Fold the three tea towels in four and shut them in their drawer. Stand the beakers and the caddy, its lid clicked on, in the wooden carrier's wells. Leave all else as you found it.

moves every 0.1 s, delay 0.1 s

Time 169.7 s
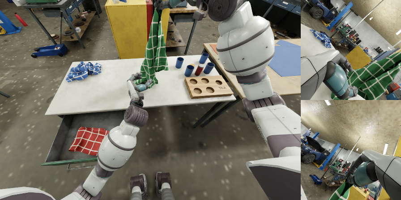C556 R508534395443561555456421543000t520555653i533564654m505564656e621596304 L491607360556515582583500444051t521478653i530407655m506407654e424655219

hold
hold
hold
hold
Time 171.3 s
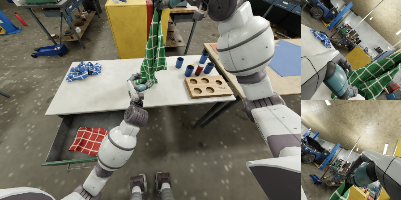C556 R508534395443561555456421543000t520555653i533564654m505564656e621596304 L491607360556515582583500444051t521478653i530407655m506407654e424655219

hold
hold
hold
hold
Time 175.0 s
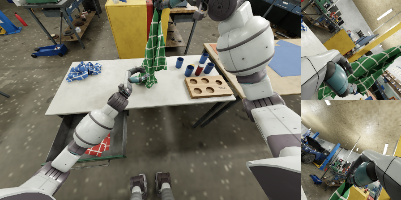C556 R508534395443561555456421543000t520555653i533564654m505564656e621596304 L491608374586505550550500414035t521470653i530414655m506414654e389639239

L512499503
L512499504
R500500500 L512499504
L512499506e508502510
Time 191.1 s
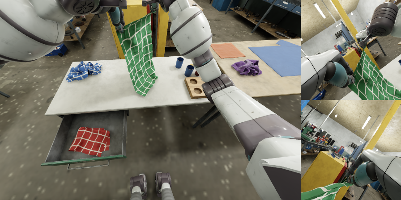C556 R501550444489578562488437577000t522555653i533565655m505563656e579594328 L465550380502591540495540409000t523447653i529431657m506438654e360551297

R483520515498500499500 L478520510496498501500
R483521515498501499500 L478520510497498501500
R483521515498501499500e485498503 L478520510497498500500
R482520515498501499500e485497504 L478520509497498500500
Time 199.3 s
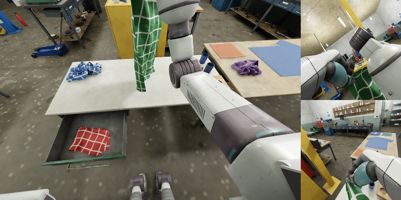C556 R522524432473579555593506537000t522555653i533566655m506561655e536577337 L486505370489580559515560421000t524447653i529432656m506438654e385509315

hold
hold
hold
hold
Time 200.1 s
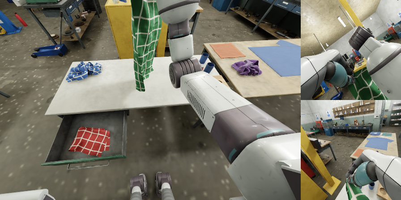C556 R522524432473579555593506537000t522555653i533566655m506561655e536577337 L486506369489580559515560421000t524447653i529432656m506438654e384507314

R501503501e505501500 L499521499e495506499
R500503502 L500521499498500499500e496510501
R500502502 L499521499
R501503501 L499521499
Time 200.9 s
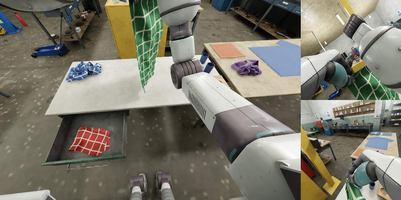C556 R522526433473579555593506537000t522555653i533566655m506561655e538578337 L486522368490582557515558420000t524447653i529432656m506438654e382513314

R500501500
L500502500
hold
L500500500
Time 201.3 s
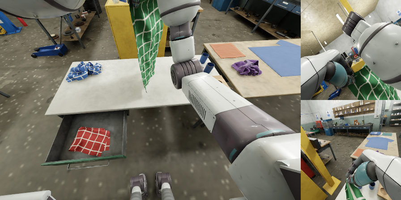C556 R522526433473579555593506537000t522555653i533566655m506561655e538579337 L486524368490582557515558420000t524447653i529432656m506438654e382515314

hold
hold
hold
hold
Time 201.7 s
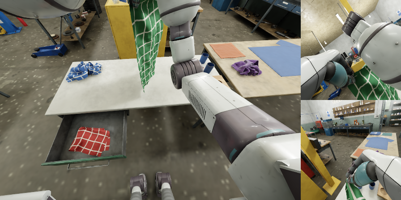C556 R522526433473579555593506537000t522555653i533566655m506561655e538579337 L486525368490582557515558420000t524447653i529432656m506438654e382515314

hold
hold
hold
hold
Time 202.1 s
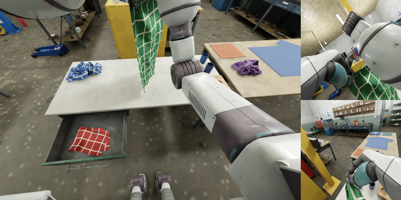C556 R522526433473579555593506537000t522555653i533566655m506561655e538579337 L486525368490582557515558420000t524447653i529432656m506438654e382515314

hold
hold
hold
hold
R496505500 L495502500500501500500
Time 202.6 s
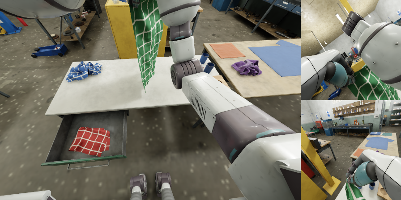C556 R522526433473579555593506537000t522555653i533566655m506561655e538579337 L486525368490582557515558420000t524447653i529432656m506438654e382515314

R491511500 L490504500
R483518501e505509497 L483507501500502500500e480505487
R477521501e506510497 L478509502500503500500
R476523502e500511496 L475511502499503500500
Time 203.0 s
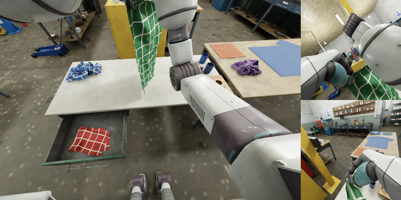C556 R519530433473579555593506538000t522555653i533566655m506561655e538581336 L482526368490582557514558419000t524447653i529432656m506438654e377516311

R474523502499499501500e499510496 L474514502498502500500
R474521502499498501500e503506497 L473515503498501499500
R475520503499497501500e499506497 L473518503498501499500
R475520503499497502500e492508495 L474520503497502500500
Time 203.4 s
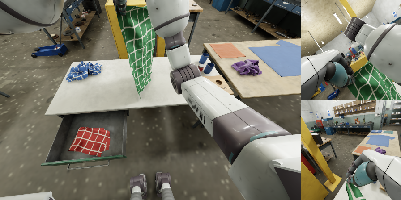C556 R509539434472579554592506538000t522555653i533566655m506561655e539584335 L472531369492583555512556418000t524447653i529432656m506438654e366521303

R473520503499497502500e495506497 L473521503497502500500
R474518503499498501500e502502499 L472520504
R475519504499498501500e499503499 L473521504498501499500
R475518505499497502500e496502498 L474521505497502500500
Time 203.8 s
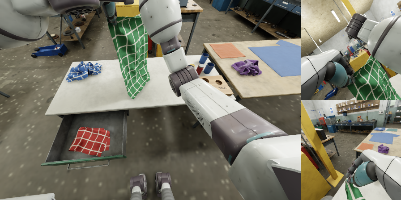C556 R498547435469580552591508542000t522555653i533566655m506561655e538587334 L461540371494585553510553416000t524447653i529432656m506438654e356527293

R474519505e500500500 L473520505497502500500
R475519506499498501500 L473520505498502500500
R475520507500498501500e501499501 L473521506498502499500
R474519508500497502500e502497502 L473520508498502499500
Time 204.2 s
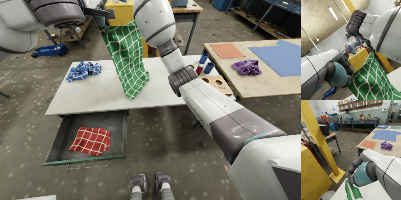C556 R487555437466580550589510544000t522555653i533566655m506561655e537587334 L451548372495587550508550414000t524447653i529432656m506438654e347532282

R475519509e498498501 L473520509498502500500
R476519510499498502500e494498500 L475520510497502500500
R475518510500497502500e498494502 L474519511498502500500
R476517511500497501500e498493502 L474518511498502500500
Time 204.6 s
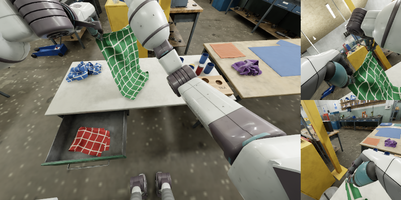C556 R476563440463579549588512547000t522555653i533566655m506561655e535586334 L440557376497588547506547412000t523447653i529432656m506438654e341536273

R476519511500498501500e497492503 L475520511498503500500
R476519512500498502500e497491504 L475520512498503500500
R476518512500498502500e500488505 L474520512498502499500
R477518512500497501500e499487505 L476521512497502499500
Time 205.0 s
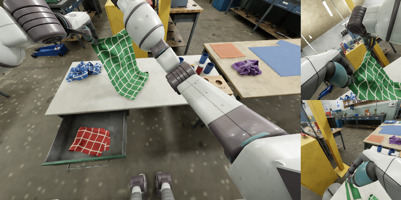C556 R466571445461579547586513550000t522555653i533566655m506561655e534582335 L430565381498590544502544410000t523447653i529432656m506438654e337539265

R478519512500497500500e498486505 L476522512
R478519512500497500500e497486504 L477521512497501500500
R478518512500496499500e496484505 L477522512497500500500
R478518512500496499500e496481505 L478522512497500500500
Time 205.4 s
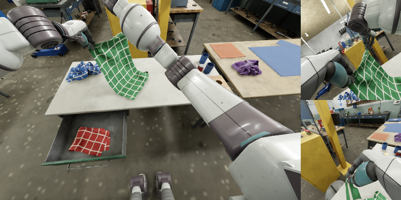C556 R457579450459579546584513553000t522555653i533566655m506561655e533577337 L420573385500591541501541409000t523447653i529432656m506438654e335541260

R479518512501496499500e495479506 L479523512497500500500
R482516511501497499500e495479505 L481520511497500500500
R485514510500497499500e492482503 L483518510497500500500
R488510508e492487502 L488514507498500500500
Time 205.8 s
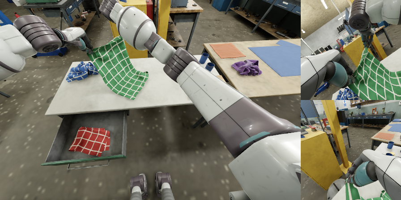C556 R448586455459580544582511557000t522555653i533566655m506561655e531569339 L411582390500593537501537407000t523447653i529432656m506438654e335543258

R492507506500498500500e494491501 L492509505499500500500
R496504503e498496501 L496505502499500500500
R499500501e500497500
hold
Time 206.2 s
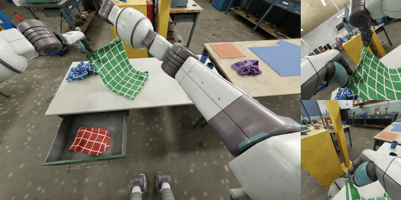C556 R444590457458580543580511559000t522555653i533566655m506561655e528564340 L408587393500594534501534406000t523447653i529432656m506438654e335543258

L500500500
hold
hold
hold
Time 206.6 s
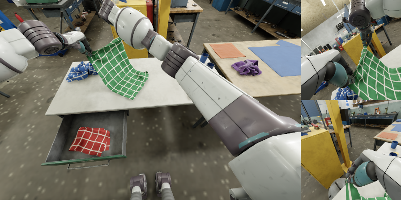C556 R444590457458580543580511559000t522555653i533566655m506561655e528564340 L407587393500594534501534406000t523447653i529432656m506438654e335543259

R500500500
hold
L499500500
L499500500
hold
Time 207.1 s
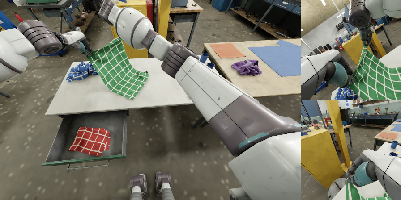C556 R444590457458580543580511559000t522555653i533566655m506561655e528564340 L407587393500594534501534406000t523447653i529432656m506438654e335543259

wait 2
R499501501 L500501500
R496505503500500499500e495494501 L499506501
R492510505500500498500e490488501 L497513502
R489517508501500496500e482485499 L496523503
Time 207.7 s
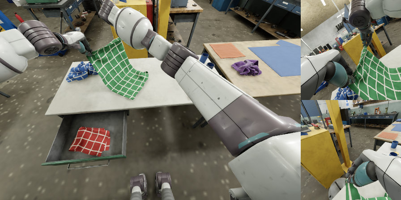C556 R443591458458580543580511559000t522555653i533566655m506561655e527564340 L407588393500594534501534406000t523447653i529432656m506438654e335544259

R489521508501500495500e477487497 L497528503
R498522504500500495500e489491499 L503529499499500500500
R508520498499500495500e506498502 L511524495498500500500
R522513493498499497500e526508505 L522514490498500500500
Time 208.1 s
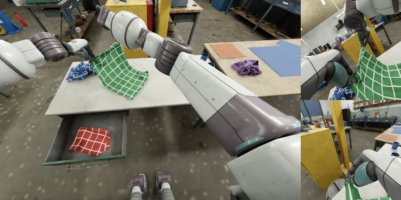C556 R440599460463582543581505559000t522555653i533566655m506561655e521559339 L407598394500594534501534406000t523447653i529432656m506438654e336547259

R529507488497499499500e539515506 L529508487498500500500
R533503486e546515506 L531503486498500500500
R531505485498499500500e544514504 L530506485497500501500
R530507486498499500500e541512502 L528507485
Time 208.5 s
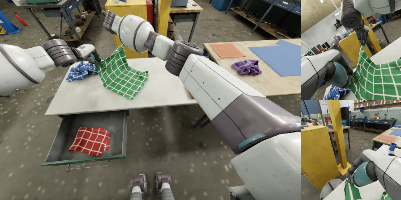C556 R450603456465584541580504559000t522555653i533566655m506561655e533563341 L416602389500595531501531405000t523447653i529432656m506438654e337549263

R529509487497499500500e538511500 L528510486498500500500
R529513487497499500500e536513499 L528513486497500500500
R529514487497499500500e534513498 L527514487497500500500
R528517487497499500500e532513497 L527516488497501500500
